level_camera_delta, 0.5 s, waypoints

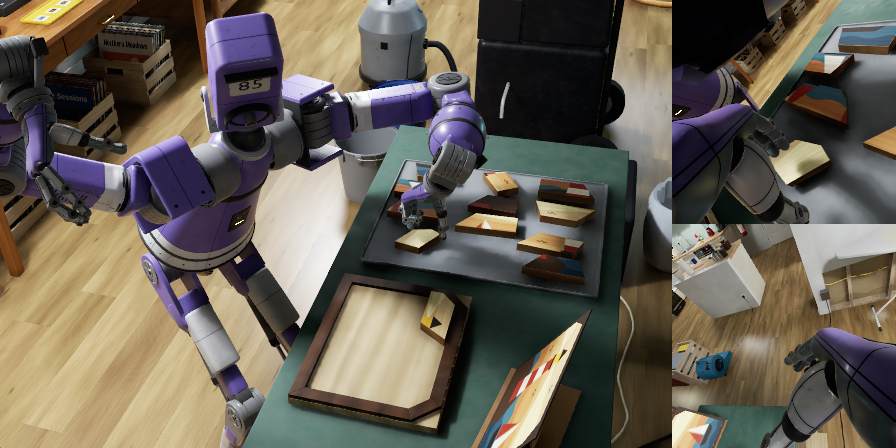R -367 648 1010, 82 57 -8, -33 35 -88, 96, tips 15 -12 123, 21 106 124, 4 106 125, -13 107 122. L 148 1080 1445, 11 99 -8, 69 -13 -71, 66, tips 15 -6 125, 24 -87 126, 6 -87 126, -10 -41 66. Base. Camera 1151, -3 59 81, 100 4 0

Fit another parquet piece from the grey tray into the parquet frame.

R500500500500500500500 L482507527510504513499t500500500i500500500m500500500r500500499 B500500500
